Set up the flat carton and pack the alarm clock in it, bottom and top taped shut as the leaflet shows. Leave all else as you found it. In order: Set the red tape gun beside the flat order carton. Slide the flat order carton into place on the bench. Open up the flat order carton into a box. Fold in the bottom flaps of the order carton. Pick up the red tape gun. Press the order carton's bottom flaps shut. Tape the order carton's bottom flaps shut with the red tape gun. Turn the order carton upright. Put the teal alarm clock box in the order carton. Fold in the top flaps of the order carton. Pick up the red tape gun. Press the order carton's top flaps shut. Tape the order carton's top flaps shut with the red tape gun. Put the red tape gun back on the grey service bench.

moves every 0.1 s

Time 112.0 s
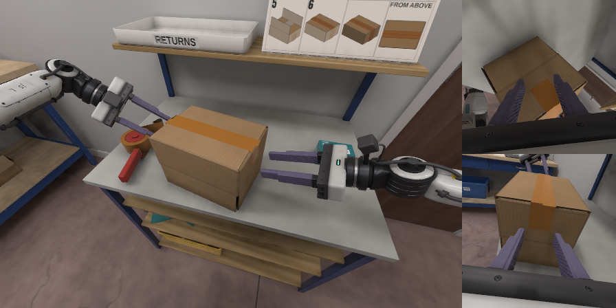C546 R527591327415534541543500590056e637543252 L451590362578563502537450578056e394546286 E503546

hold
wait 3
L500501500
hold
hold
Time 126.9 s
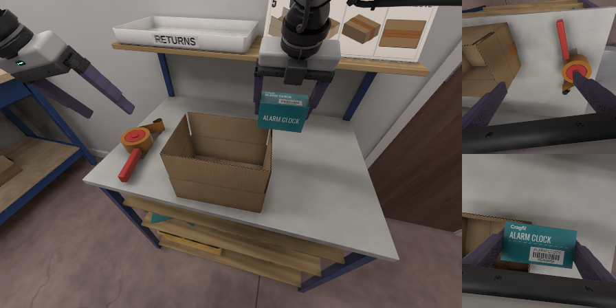C546 R535566348507595532598500480108e589499284 L428565346527592529404522519128e378516259 E503546

R444498501e454497512
R444501502e453502512
R445505503e452505510
R450511502
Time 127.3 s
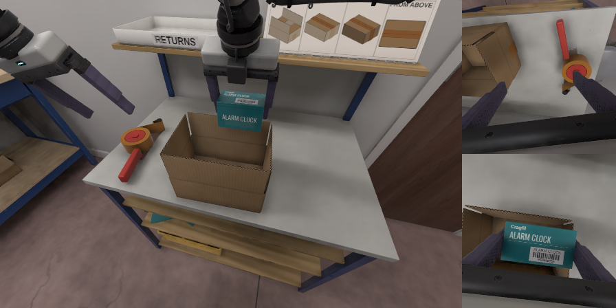C546 R508566348507595531598499480108e568500289 L428565346527592529404522519128e378516259 E503546

R469523501
R490534501
R501541501
R502542500
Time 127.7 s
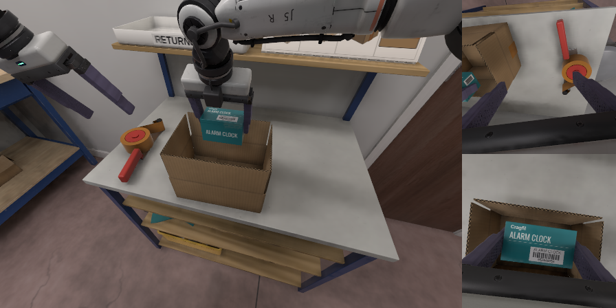C546 R500580348507594532598500480108e561506292 L428565346527592529404522519128e377516259 E503546

R500541500
R500541500
R500541500
R500540499
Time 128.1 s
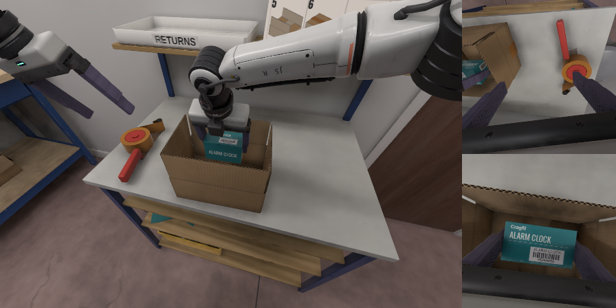C546 R500596349507595532598500480108e560514295 L428565346527592529404522519128e378516259 E503546

R500540499
R500539500
R500528500
R500517500
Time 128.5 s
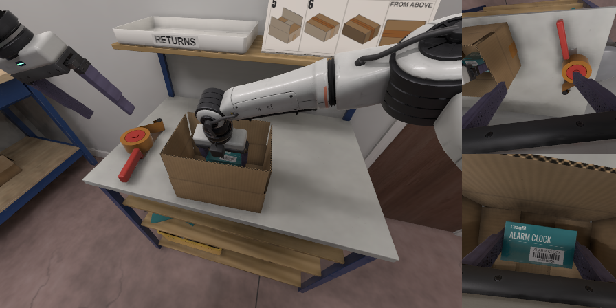C546 R500615348507595532598500480108e558522298 L428565346527592529404522519128e378516259 E503546

R500511500e497505501
R500511499e497503500
R500506499
hold
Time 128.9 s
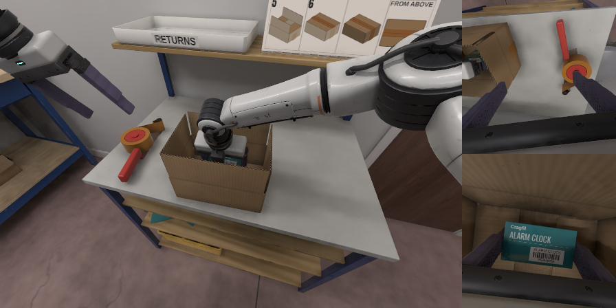C546 R500619348507594532598500480108e557524298 L428565346527592529404522519128e378516259 E503546

hold
hold
R500500501500500500520
hold
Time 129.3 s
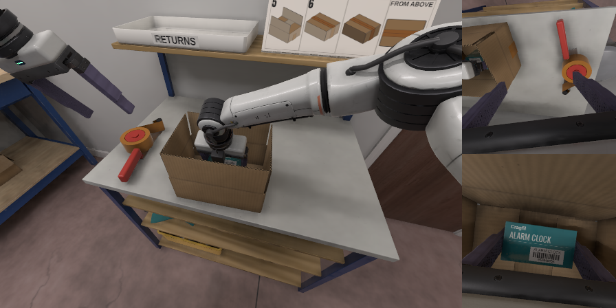C546 R500619349507594532598500480108e557524298 L428565346527592529404522519128e378516259 E503546

hold
hold
hold
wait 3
R500498500
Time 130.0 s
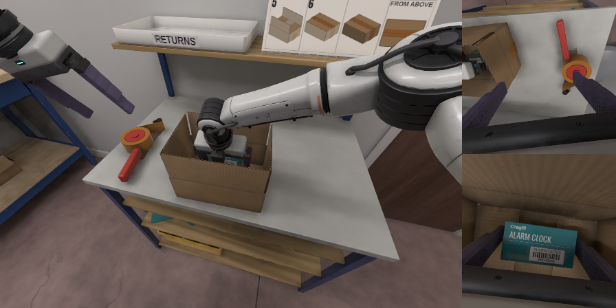C546 R500619349506594532598500480128e557524298 L428565346527592529404522519128e378516259 E503546

R500491500
R500481500
R501468500
R500458500
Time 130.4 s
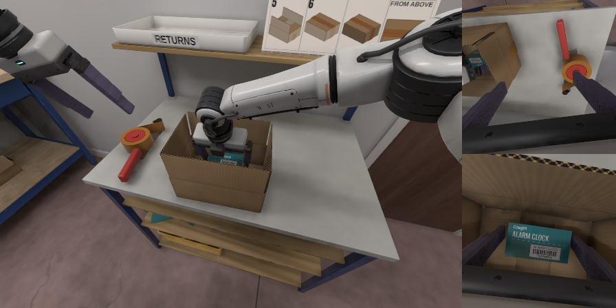C546 R500613349507594532598500480128e559519297 L428565346527592529404522519128e378516259 E503546

R500455500
R500455500
R500455500
R500455500 L504500499
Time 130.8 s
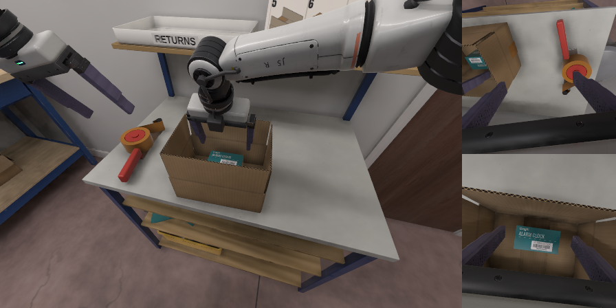C546 R500590349506594532598500480128e561510294 L428565346527592529404522519128e378516259 E503546

R500455500 L523501494
R501457500499498501491 L544503489
R502471499495490503500 L554504486e511486511
R503486498490481506482 L555504485e514483513
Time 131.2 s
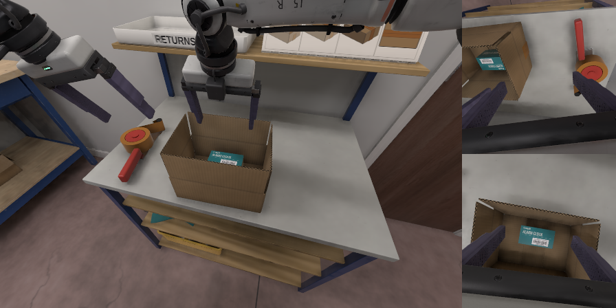C545 R500573348502596530599502487128e564504292 L444566342527592530404522519128e381512262 E503546

R506493499489477509500 L554503486500500501500e519481516
R510493499491476511472 L554502488500500501500e525480520
R513492500494476512500 L554501495e529481523
R514492501496477513490 L550501501500500498500e529486523
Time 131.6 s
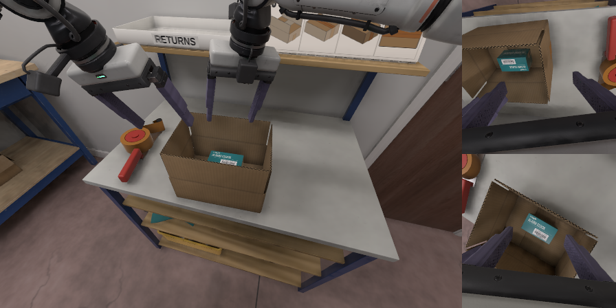C546 R504570348480597513596517521100e577511294 L467567337525592530404520519128e391504271 E503546

R515493503498477514500 L531501503e517493514
R516493504500477515489 L510500501e505499504
R515494505503478516500 L500499500500501499500e498501499
R515496506505479517489 L499500500
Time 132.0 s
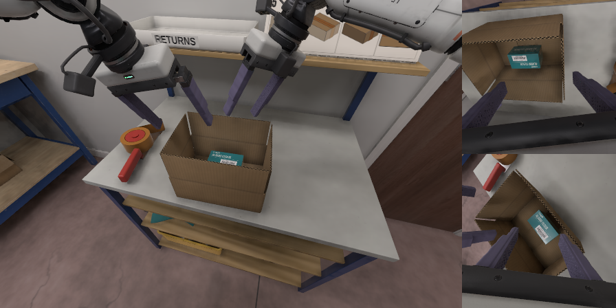C546 R511567349456590502577537552079e590520293 L475567338527592529404522519128e396502275 E503546

R516498507508480517500
R517501507510482517489
R517503506513484517500
R518507506515485517489
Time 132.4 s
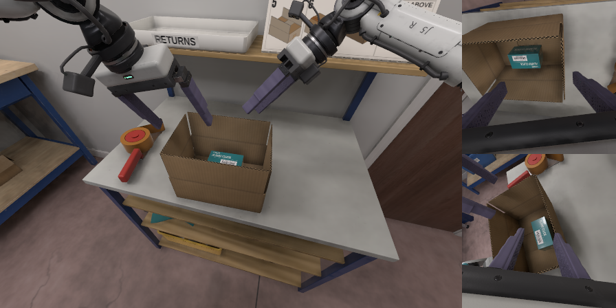C546 R518567352434575499549544576057e601532291 L475567338527592529405522519128e396502274 E503546

R518511506518487517500
R518514505520489516500
R517515504522492514500
R515515503524494512500
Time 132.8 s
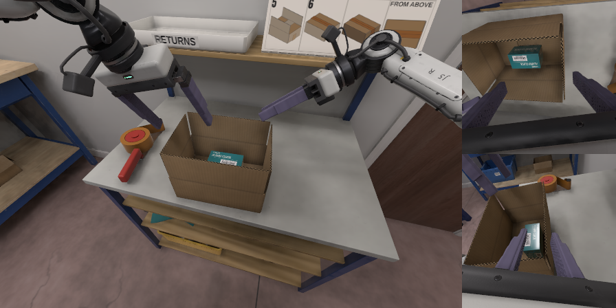C546 R526572355418557506526527593046e612546283 L475567338527592529405522519128e396502274 E503546

R509513503525496510500
R504510504524498508500
R501505502515499504500
hold
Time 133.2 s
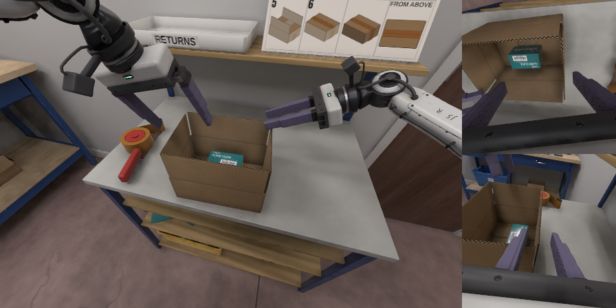C546 R528577356412543519520499598046e619556276 L475567338527592529405522519128e395502274 E503546

R499500500
hold
hold
hold
R492504502500500501500e497498504
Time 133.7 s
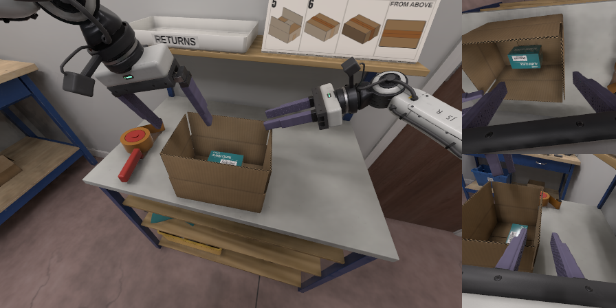C546 R528577356411543518520499598046e619556276 L475567338527592529404522519128e396502274 E503546

R483508504e493500507
R480509504e490504509
R482509504
R483509504
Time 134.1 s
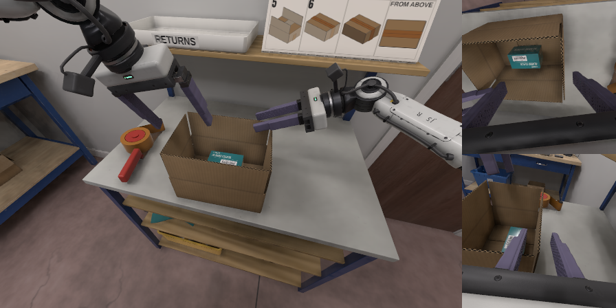C546 R520580358411542518520499598046e615557279 L475567338527592529404522519128e396502274 E503546

R484508503
R489505502
hold
hold
